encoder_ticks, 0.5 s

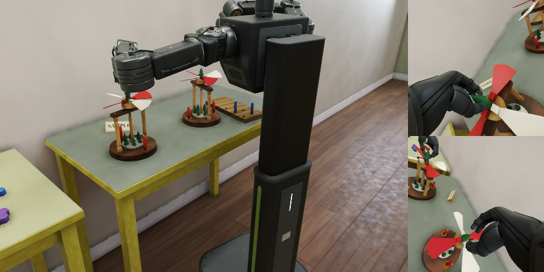R joints 101 43 -89 128 75 -66 49, 428 -33 1203, 0 0 -100, 75 66 0, 25, tips 13 20 104, 20 58 105, 5 59 105, -9 33 55, -18 33 49. L joints 103 111 -106 134 72 -53 16, 371 396 1114, 5 3 -100, -98 18 -4, 12, tips 13 -26 104, 20 -50 105, 6 -51 105, -9 -36 47, -18 -35 42. Torso joints 855. Base. Camera -841 836 1521, 75 -50 -44, -55 -83 0
3201,2532,1037,3502,2897,1301,2611,25,13,20,104,20,58,105,5,59,105,-9,33,55,-18,33,49,3217,3315,844,3570,2863,1448,2228,12,13,-26,104,20,-50,105,6,-51,105,-9,-36,47,-18,-35,42,855,0,0,2048

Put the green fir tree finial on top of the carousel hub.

3201,2531,1037,3500,2898,1301,2610,26,12,20,104,20,58,105,5,59,105,-9,33,55,-17,33,50,3207,3312,828,3567,2844,1469,2235,0,14,-33,102,19,-46,103,6,-48,104,-9,-36,47,-18,-35,43,855,0,0,2048
